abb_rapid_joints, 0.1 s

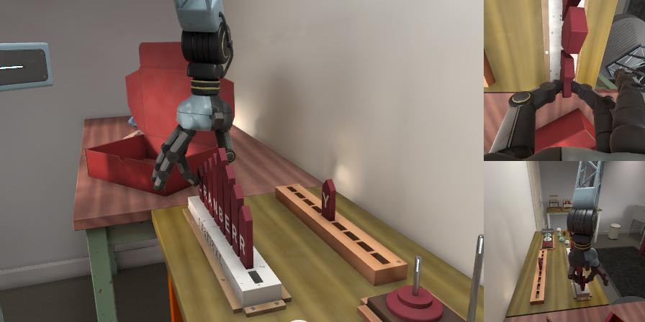R joints -21 55 40 120 -64 36 -123, 368 442 89, -5 -6 -100, -63 -77 8, 9, tips 0 -15 175, 30 98 175, 0 17 178, -30 94 176. Torso joints 661. Base. Camera 933 -273 385, -52 80 -28, 84 54 -3
MoveAbsJ [-20.6,54.8,40.4,119.8,-63.8,36.0,-122.7], vmax, fine, tool0;
g_MoveTo 8.7;
Set_thumb [0.0,-15.4,175.2];
Set_index [30.3,98.0,175.5];
Set_middle [0.0,16.6,177.8];
Set_ring [-30.3,94.5,176.2];
Set_torso [661.0];
Set_base [0.0,0.0,0.0];

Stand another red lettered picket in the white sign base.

MoveAbsJ [-20.6,54.9,40.3,119.6,-63.8,36.0,-122.8], vmax, fine, tool0;
g_MoveTo 7.8;
Set_thumb [0.0,-15.4,174.2];
Set_index [30.3,98.0,175.7];
Set_middle [0.0,15.9,177.2];
Set_ring [-30.3,94.4,176.2];
Set_base [-0.1,0.0,0.0];
